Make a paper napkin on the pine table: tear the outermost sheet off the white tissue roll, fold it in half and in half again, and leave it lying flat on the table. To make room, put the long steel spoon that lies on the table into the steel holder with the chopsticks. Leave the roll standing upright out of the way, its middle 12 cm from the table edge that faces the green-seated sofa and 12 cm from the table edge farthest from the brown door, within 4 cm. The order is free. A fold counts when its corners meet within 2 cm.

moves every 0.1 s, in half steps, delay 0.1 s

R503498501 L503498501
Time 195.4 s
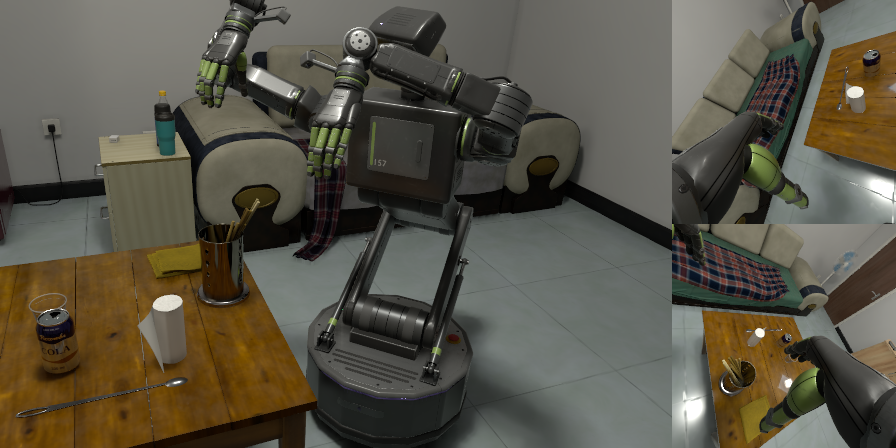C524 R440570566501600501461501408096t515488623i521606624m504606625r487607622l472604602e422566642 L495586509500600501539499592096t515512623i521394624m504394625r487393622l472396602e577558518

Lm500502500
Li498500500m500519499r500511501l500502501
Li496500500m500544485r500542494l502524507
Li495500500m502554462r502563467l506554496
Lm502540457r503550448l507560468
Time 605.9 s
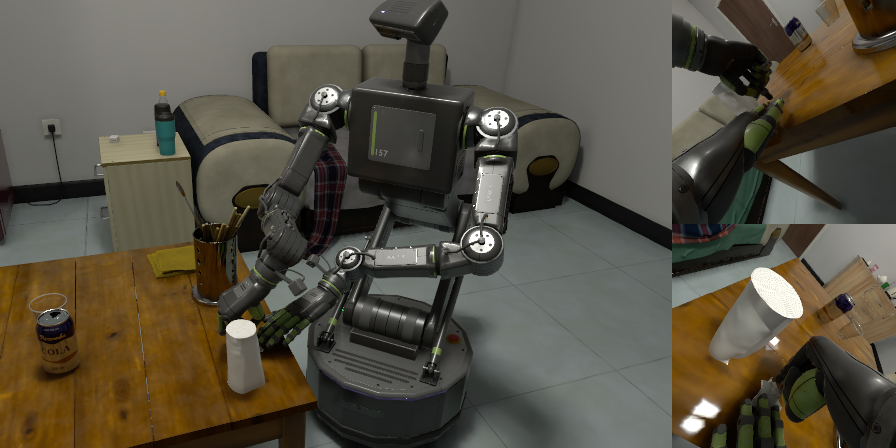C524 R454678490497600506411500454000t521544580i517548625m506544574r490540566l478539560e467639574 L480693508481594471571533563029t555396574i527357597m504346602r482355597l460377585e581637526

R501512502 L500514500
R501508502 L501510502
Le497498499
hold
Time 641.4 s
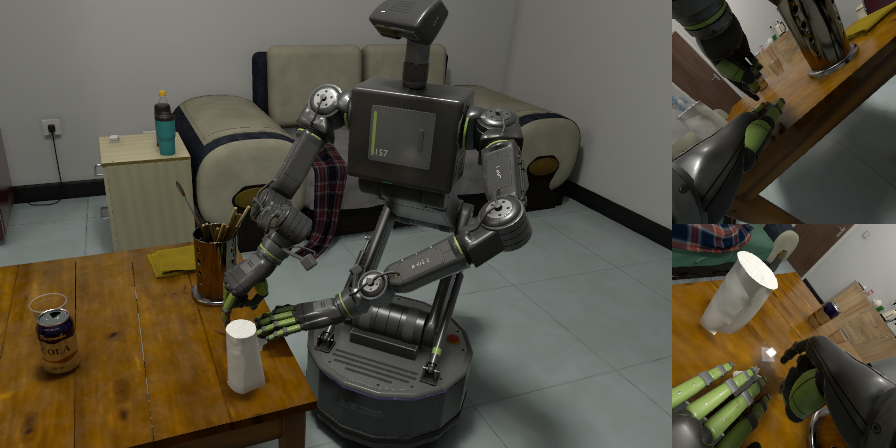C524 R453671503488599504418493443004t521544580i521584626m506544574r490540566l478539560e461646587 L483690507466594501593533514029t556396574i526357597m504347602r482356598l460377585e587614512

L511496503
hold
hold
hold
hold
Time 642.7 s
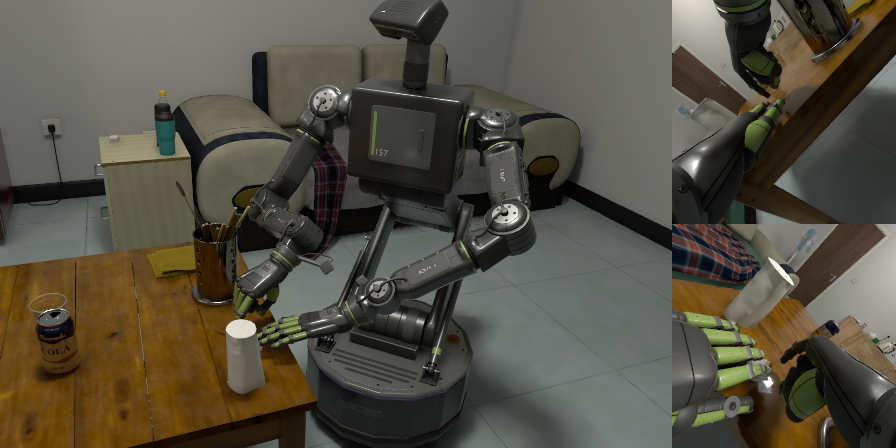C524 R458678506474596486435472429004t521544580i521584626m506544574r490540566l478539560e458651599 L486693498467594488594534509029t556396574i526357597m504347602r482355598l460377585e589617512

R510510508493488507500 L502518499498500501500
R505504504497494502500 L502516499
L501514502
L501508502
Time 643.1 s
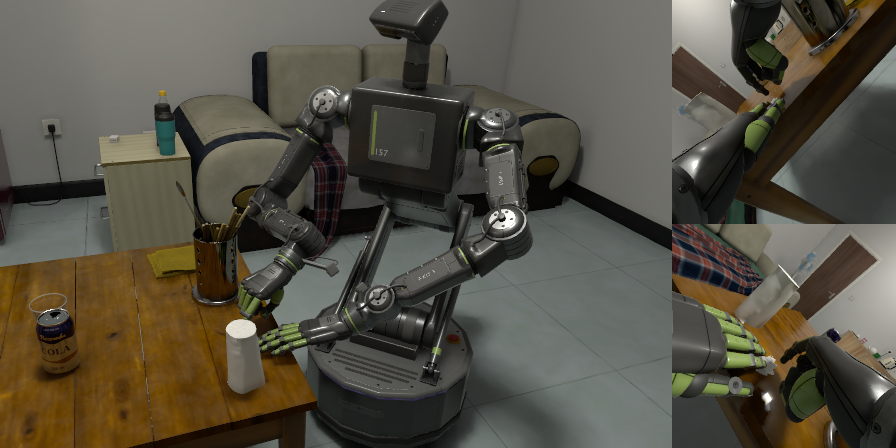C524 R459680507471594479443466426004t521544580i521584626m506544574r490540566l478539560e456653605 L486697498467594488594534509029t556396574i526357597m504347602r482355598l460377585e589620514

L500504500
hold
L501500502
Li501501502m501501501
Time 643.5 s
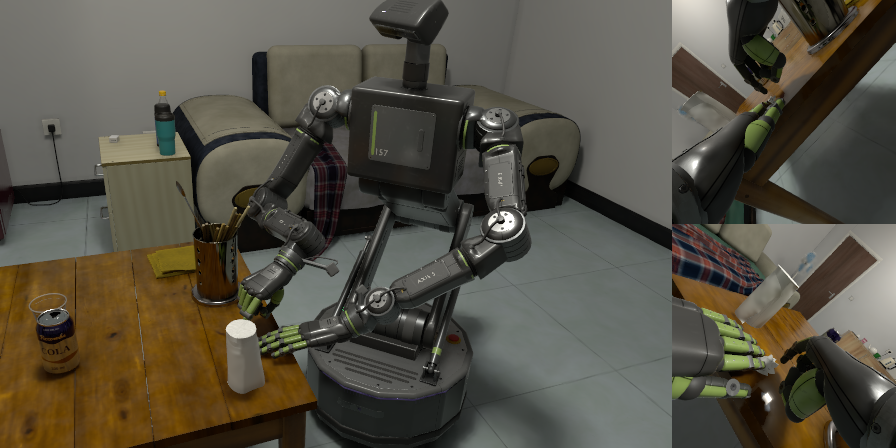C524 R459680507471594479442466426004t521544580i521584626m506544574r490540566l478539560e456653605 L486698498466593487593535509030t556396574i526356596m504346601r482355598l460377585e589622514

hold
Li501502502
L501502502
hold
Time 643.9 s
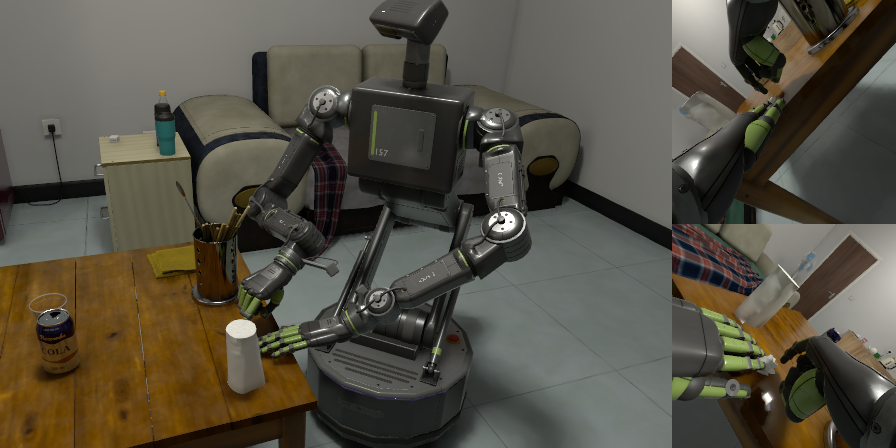C524 R459680507471594479442466426004t521544580i521584626m506544574r490540566l478539560e456653605 L486698498466593487593535509030t556396574i527356596m505346601r482355598l460377585e589622514

L501504502
Li500503503m500502502
L501504502
Lm500502503
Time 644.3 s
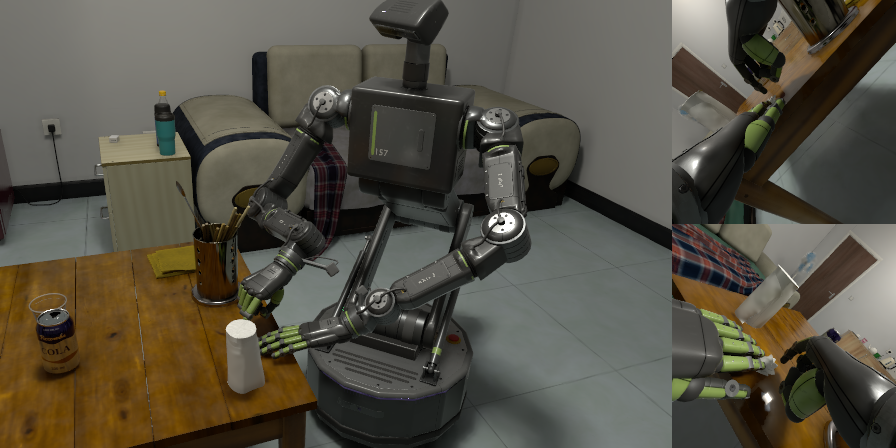C524 R459680507471594479442466426004t521544580i521584626m506544574r490540566l478539560e456653605 L486698498466593488593535509030t556396574i527355595m504346601r482355598l460377585e589622515

L501506502i500504504
hold
Li500504505m500503504
Li501504506m501504504
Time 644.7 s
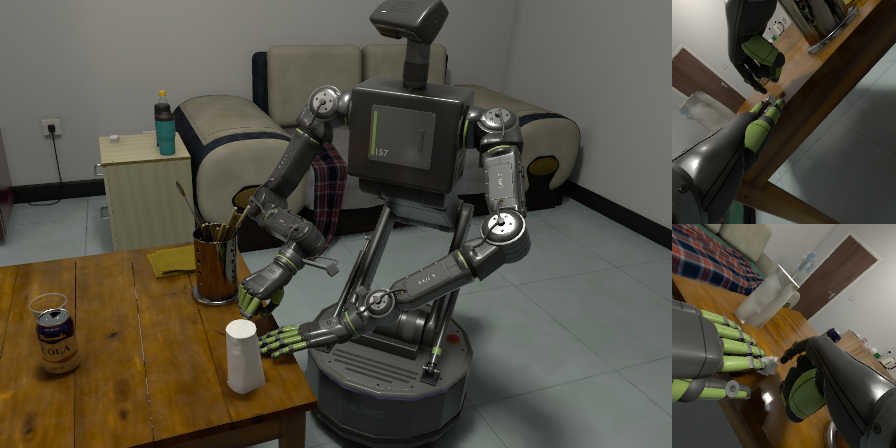C524 R459680507471594479442466426004t521544580i521584626m506544574r490540566l478539560e456653605 L486698498465593488593536509031t556396574i526355595m504345601r482355598l460377585e589623515

Lm501503503
Li501505506m501504503
L503506501i501504505
Li500505505m500504504
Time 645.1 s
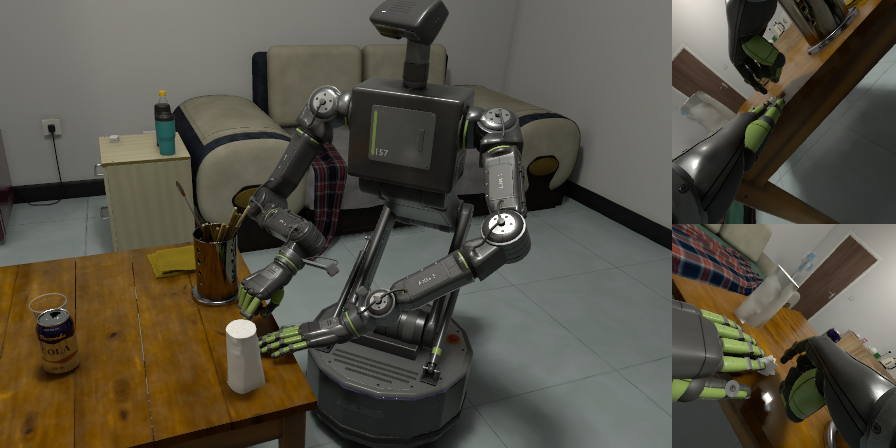C524 R459680507471594479442466426004t521544580i521584626m506544574r490540566l478539560e456653605 L486698498465593488593536509030t556396574i527355596m505346601r482355598l460377585e589623515

Lm500503504
hold
Li500506506
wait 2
R501504502 Li501506506
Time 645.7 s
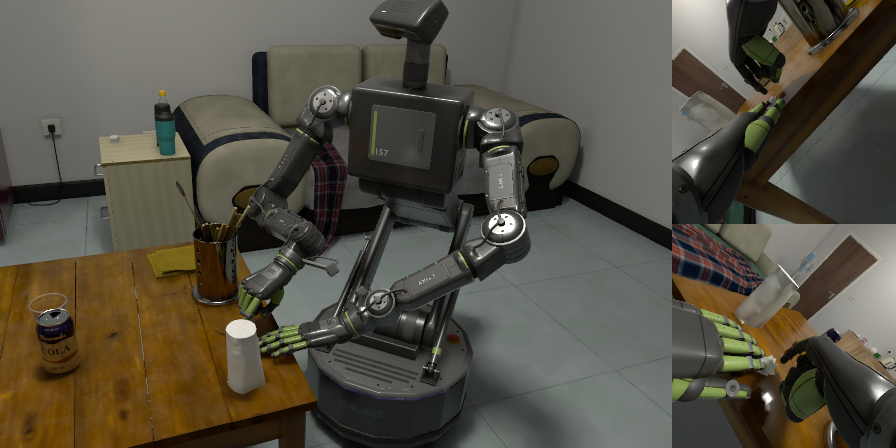C524 R459680507471594479442466426004t521544580i521584626m506544574r490540566l478539560e456653605 L486698498465593488593536509030t556396574i527356596m505347602r482355598l460377585e589623515

R501510502
R503514501e499500498 Lm500503504
R502516499
R500516500
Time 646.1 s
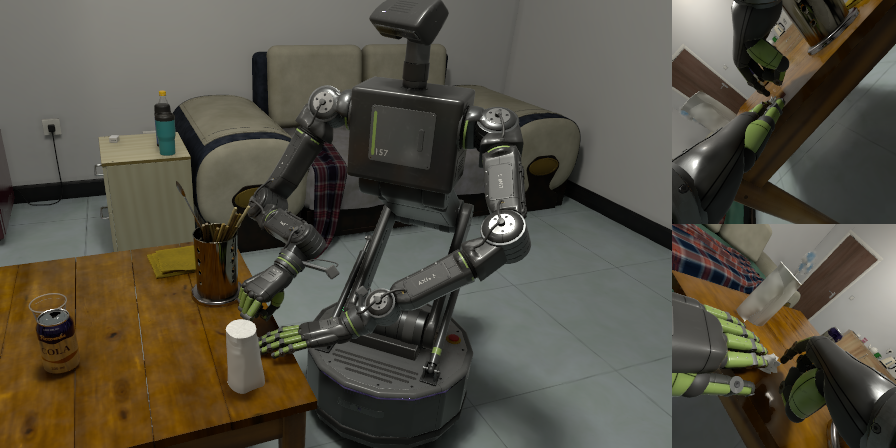C524 R460682508471594479442466426004t521544580i521584626m506544574r490540566l478539560e456653606 L486698498465593488593536509030t556396574i527356596m505346602r482355598l460377585e589623515

R501512502501500502500
R500506500 Li500506507
R500500500
Lm500504503
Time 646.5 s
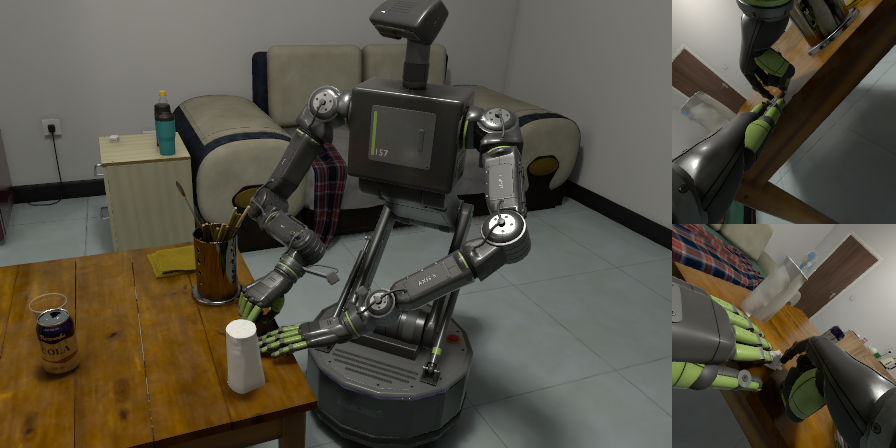C524 R459685507471593480443466425004t521544580i521584626m506544574r490540566l478539560e456653606 L486698498465593487593536509030t556396574i527356596m505346602r482355598l460377585e589623515

hold
hold
R500500500
R500502500
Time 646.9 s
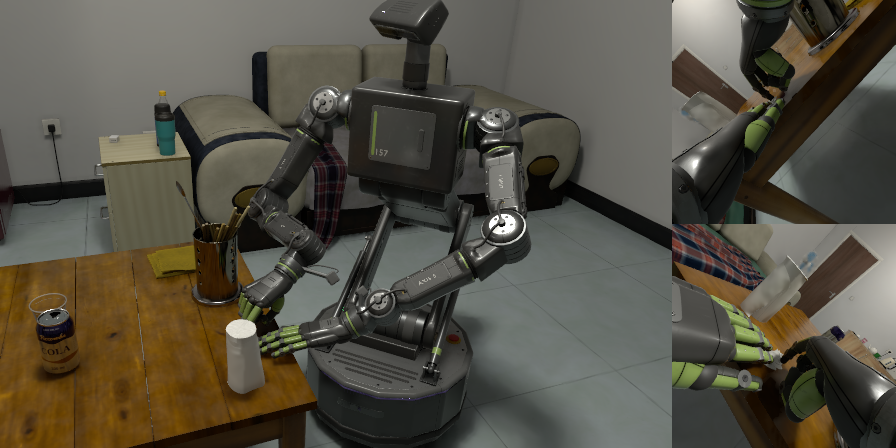C524 R459685507471593480443466425004t521544580i521584626m506544574r490540566l478539560e456653606 L486698498465593488593536509029t556396574i527356597m504347602r482355598l460377585e589623515

R501504502
R501506502i500500499 Lm500502503
hold
Ri501499499
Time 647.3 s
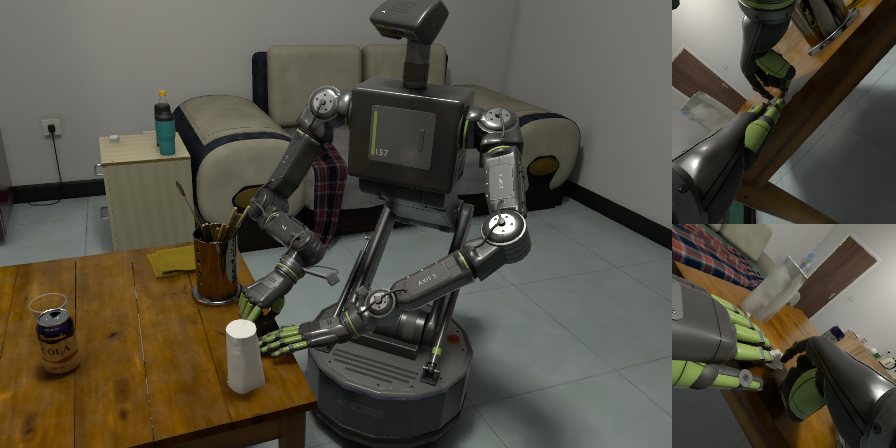C524 R459685507470593479443465426005t521544580i521585625m506544574r490540566l478539560e456654606 L486698498465593488593536509029t556396574i527356597m504347602r482355598l460377585e589623515

R499504498i501498500 Li501506507
R498504497i501497501
R497504495i501495502
R495504491i501494502
R495506489i501496502 Li501506506
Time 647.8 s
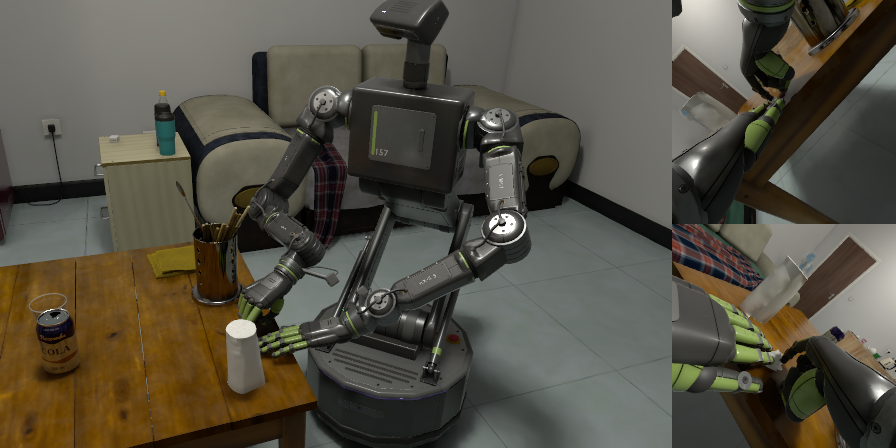C524 R459685507470593479443465426004t521544580i521583625m506544574r490540566l478539560e457653606 L486698498465593487593536509029t556396574i527356597m504347602r482355598l460377585e589623515

R495508489i501500501
R498508489i501504499 Li501507506
R498508489i500506498
R501506490i500506498
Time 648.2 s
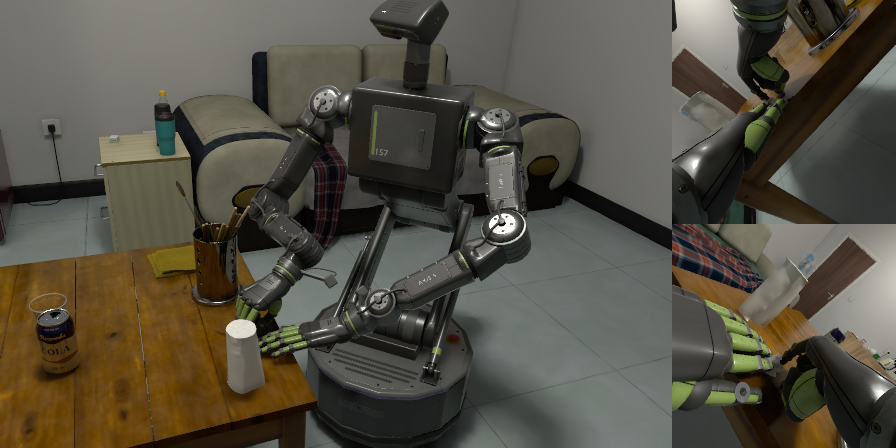C524 R458685504470593479443465426004t521544580i522582627m506544574r490540566l478539560e457653604 L486698498465593487593536509029t556396574i527357597m504347602r482355598l460377585e589623515

R502502492i499506498 Lm500502502
Ri499502499
Ri499498500
Ri500496501 Li501506507
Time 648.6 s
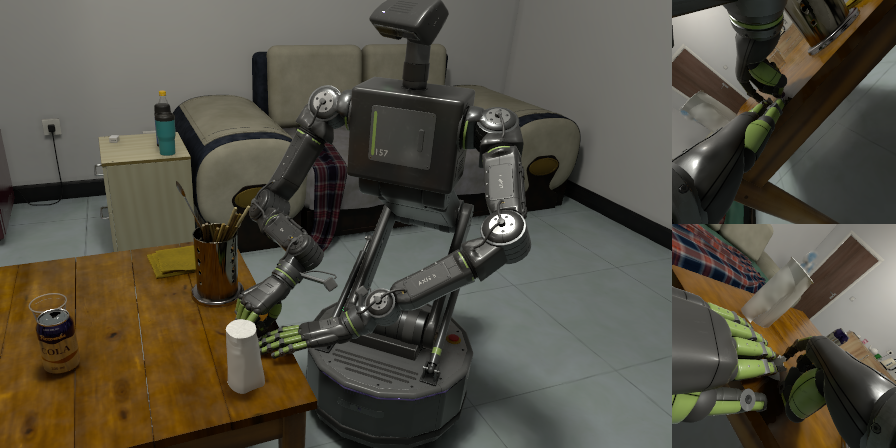C524 R458686502471593480443466426007t521544580i521589624m506544574r490540566l478539560e458653602 L486698498465593488593536509029t556396574i527357596m504347602r482355598l460377585e589623515

hold
Ri501494502
R498494501i501493502
R498490501i502492502
R496484500499500498500i501492500 Lm500501502
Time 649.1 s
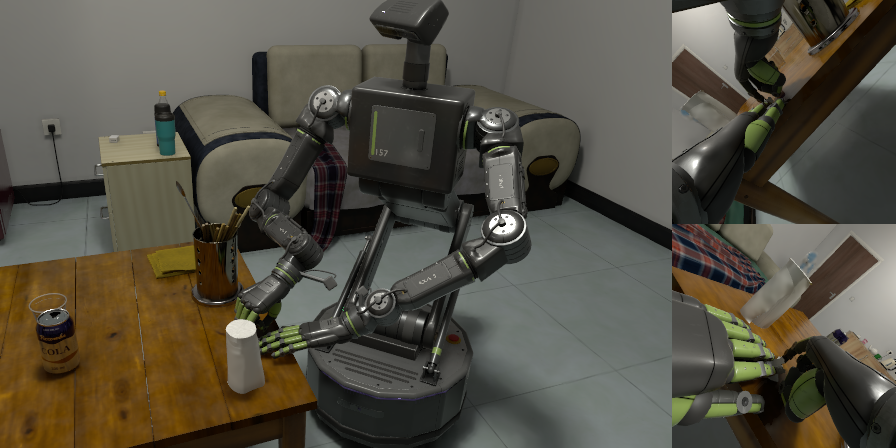C524 R458685502471593480443466426004t521544580i521583626m506544574r490540566l478539560e458653602 L486698498465593488593536509029t556396574i527356597m504347602r482355598l460377585e589623515

R493476500i500500499
R490470499i499504499
R487468498502502499500i499506499
R490470499506508494500 Lm500502502
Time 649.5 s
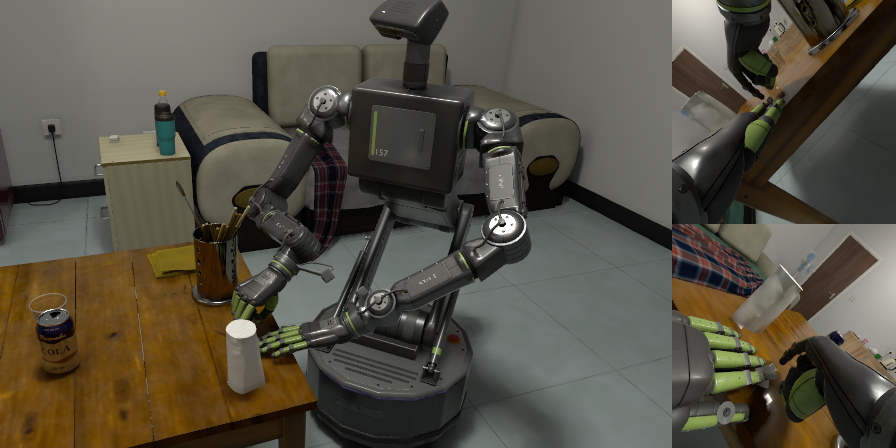C524 R456680502471594479442466426003t521544580i522582626m506544574r490540566l478539560e456652602 L486698498465593488593536509030t556396574i527356596m504346602r482355598l460377585e589623515

R493478500507510493500
hold
hold
hold
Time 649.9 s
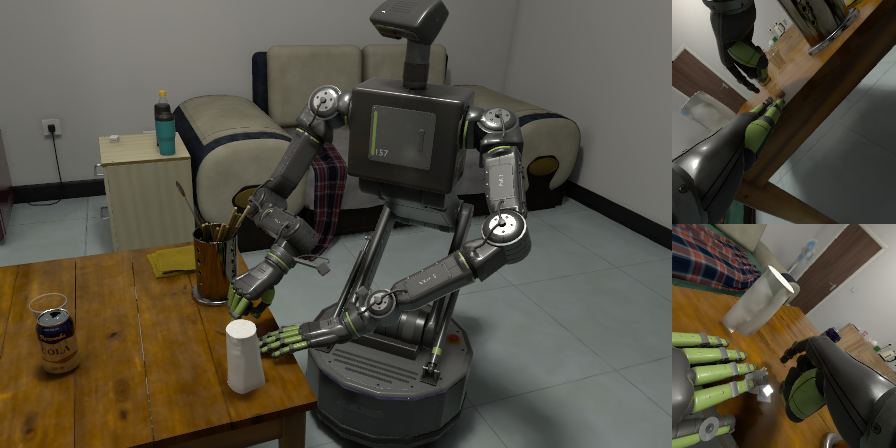C524 R455676502474595484438471428004t521544580i521584625m506544574r490540566l478539560e456650599 L486698498465593488593536509030t556396574i527356597m504347602r482355598l460377585e589623515

hold
R498494501502504496500 Li500507507
R497490499506510494500
R494486499510516489500
R493482500513520487500
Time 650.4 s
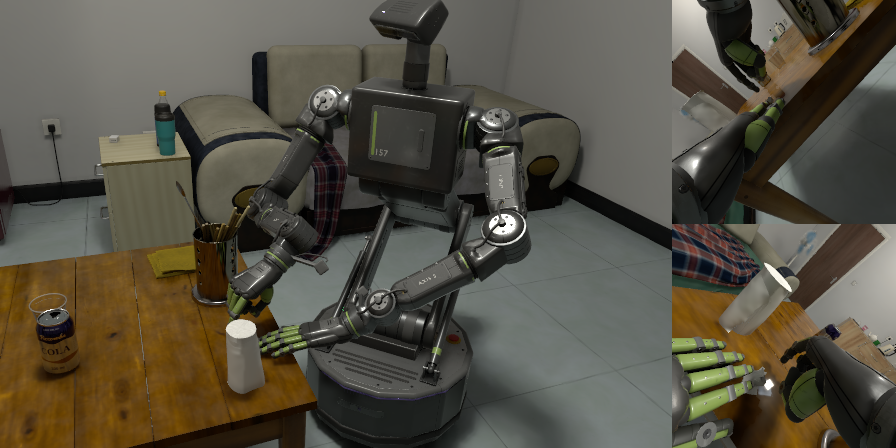C524 R454675502476596488433475430004t521544580i521584625m506544574r490540566l478539560e457650597 L486698498465593488593536509029t556396574i527357597m504347602r482355598l460377585e589623515

R491482501515520486500
R493482500515520486500
R493484500511516488500 Lm501502502
R496488500507512493500 Li501507508
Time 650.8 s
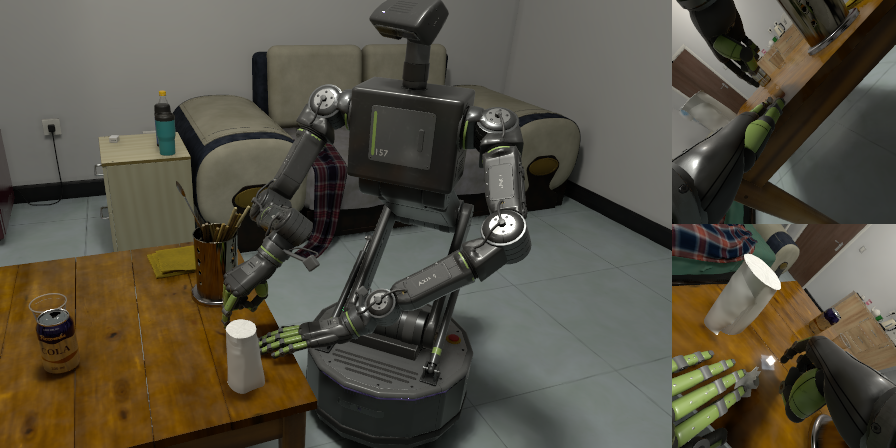C524 R453672503486599502421490439004t521544580i521584625m506544574r490540566l478539560e460647589 L486698498465593488593536509029t556396574i527357597m504347602r482355598l460377585e589623515

hold
hold
R501498502500500500500
Li500507507
L500498500500500500500
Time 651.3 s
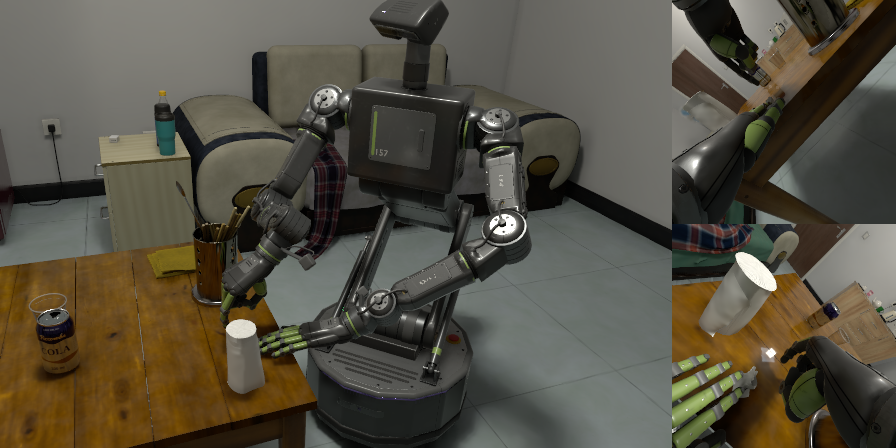C524 R453671503488599504419493442004t521544580i521584625m506544574r490540566l478539560e461646587 L486698498465593488593537509029t556396574i527356597m505347602r482355598l460377585e589624515

L501496502501500497500m500501501
L502496503499500491500m499499499
L504486502i500505504
L503476501i500504504
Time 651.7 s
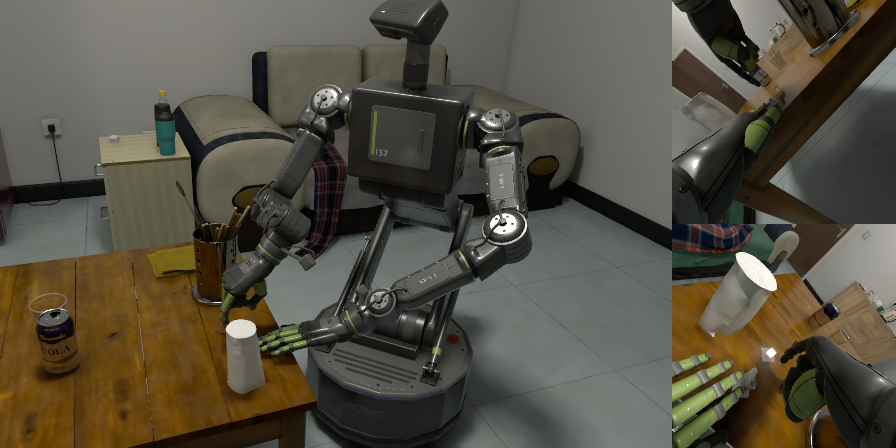C524 R453671503488599504419493442004t521544580i521584625m506544574r490540566l478539560e461646587 L486697498465593488593536509028t556396574i527359599m505348603r482355598l460377585e589622515

L501470502i500501501
L500468500i500497497
L500478500i500495495
L496488500500504500500i500495495
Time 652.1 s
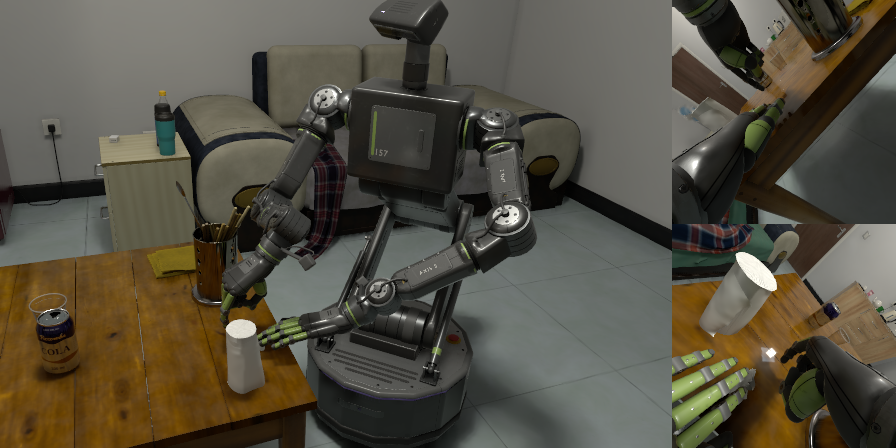C524 R453671503488599504419493442004t521544580i521584625m506544574r490540566l478539560e461646587 L486692498467594487594534509027t556396574i527361602m504347602r482355598l460377585e590617512

L483498499503514498500
L471504492504522495500
L468508487504522495500
L472512489504520495500
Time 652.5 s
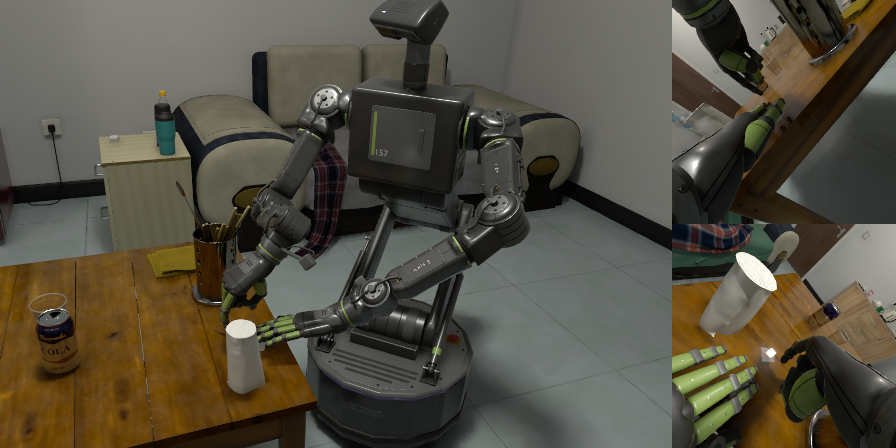C524 R453671503488599504419493442004t521544580i521584625m506544574r490540566l478539560e461646587 L483691497468594492595533500029t556396574i527357597m504347602r482355598l460377585e582611511

L484514493501512497500
L496516498500504500500
L503520501
L501520502
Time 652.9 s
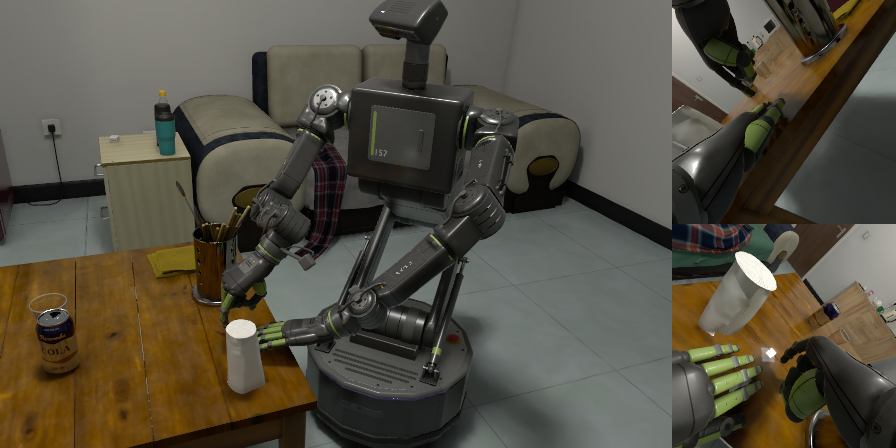C524 R452671503488599504419493442004t521544580i521584625m506544574r490540566l478539560e461646587 L479695495469595497595531492029t556396574i527356597m504347602r482355598l460377585e572610514

L501516502
L501512502
L501510502
Lm501503504
